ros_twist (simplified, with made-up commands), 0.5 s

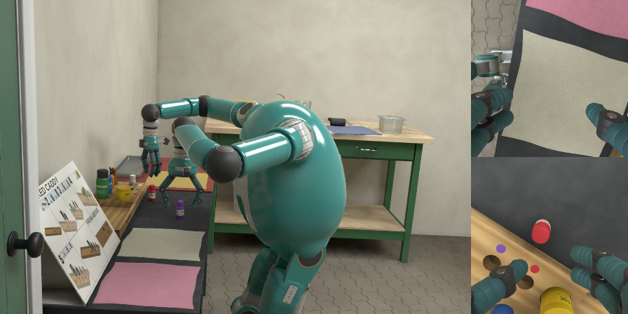R 420 -355 929, -1 0 -100, -43 90 0, 40, tips 0 -29 145, 12 28 147, -12 28 147. L 355 157 960, 1 0 -100, 100 -1 1, 69, tips 0 44 145, 12 -42 146, -12 -42 146. Base. Camera 548 1706 1461, -22 -95 -22, -98 21 5

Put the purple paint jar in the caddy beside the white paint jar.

right_twist: {linear: {x: -0.107, y: 0.217, z: -0.026}, angular: {x: -0.01, y: -0.02, z: 0.00}}
right_gripper: {position: 0.040}
right_thumb: {thumb_x: 0.000, thumb_y: 0.000, thumb_z: 0.000}
right_index: {index_x: 0.000, index_y: 0.000, index_z: 0.000}
right_middle: {middle_x: 0.000, middle_y: 0.000, middle_z: 0.000}
left_twist: {linear: {x: 0.000, y: 0.000, z: 0.000}, angular: {x: 0.00, y: 0.00, z: 0.00}}
left_gripper: {position: 0.070}
left_thumb: {thumb_x: 0.000, thumb_y: 0.000, thumb_z: 0.000}
left_index: {index_x: 0.000, index_y: 0.000, index_z: 0.000}
left_middle: {middle_x: 0.000, middle_y: 0.000, middle_z: 0.000}
cmd_vel: {linear: {x: 0.000, y: 0.000}, angular: {z: 0.000}}
